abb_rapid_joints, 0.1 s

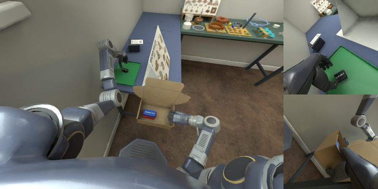R joints 41 -7 -15 100 54 -99 -124, 356 -147 704, 40 26 -88, -13 96 23, 3, tips 18 39 122, 24 56 126, 4 56 127, -14 56 122, -27 60 109. L joints 3 53 18 60 4 -79 -32, 670 277 848, 0 0 -100, -97 23 0, 48, tips 15 -15 124, 21 -78 126, 4 -79 126, -12 -79 122, -27 -81 109. Torso joints 509. Base. Head 12 57. Camera 102 14 1357, 53 11 -84, 20 -98 0
T_ROB_R: MoveAbsJ [41.2,-7.3,-14.7,99.6,53.8,-99.5,-123.9], vmax, fine, tool0;
T_ROB_R: g_MoveTo 2.6;
T_ROB_R: Set_thumb [18.3,38.6,122.2];
T_ROB_R: Set_index [23.5,56.5,125.8];
T_ROB_R: Set_middle [4.2,55.9,127.0];
T_ROB_R: Set_ring [-13.5,56.2,122.4];
T_ROB_R: Set_little [-27.2,59.7,109.2];
T_ROB_L: MoveAbsJ [3.3,52.6,18.4,60.4,4.3,-79.4,-32.1], vmax, fine, tool0;
T_ROB_L: g_MoveTo 48.1;
T_ROB_L: Set_thumb [15.1,-15.3,124.4];
T_ROB_L: Set_index [21.1,-78.2,125.6];
T_ROB_L: Set_middle [3.9,-78.6,125.6];
T_ROB_L: Set_ring [-12.3,-78.7,121.9];
T_ROB_L: Set_little [-27.4,-80.6,109.2];
Set_torso [509.3];
Set_base [0.0,0.0,0.0];
Set_head [11.6,57.3];

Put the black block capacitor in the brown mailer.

T_ROB_R: MoveAbsJ [41.4,-7.2,-14.5,99.2,54.7,-99.9,-124.0], vmax, fine, tool0;
T_ROB_R: g_MoveTo 0.0;
T_ROB_R: Set_thumb [22.0,72.6,103.1];
T_ROB_R: Set_index [20.8,41.3,119.3];
T_ROB_R: Set_middle [4.7,44.6,121.1];
T_ROB_R: Set_ring [-12.0,46.8,118.0];
T_ROB_R: Set_little [-27.3,59.1,109.1];
T_ROB_L: MoveAbsJ [3.1,51.7,18.4,61.0,4.4,-78.7,-32.1], vmax, fine, tool0;
T_ROB_L: g_MoveTo 42.6;
T_ROB_L: Set_thumb [15.1,-18.8,124.4];
T_ROB_L: Set_index [21.1,-75.2,125.6];
T_ROB_L: Set_middle [3.9,-76.1,125.6];
T_ROB_L: Set_ring [-12.3,-75.7,121.9];
T_ROB_L: Set_little [-27.4,-78.6,109.2];
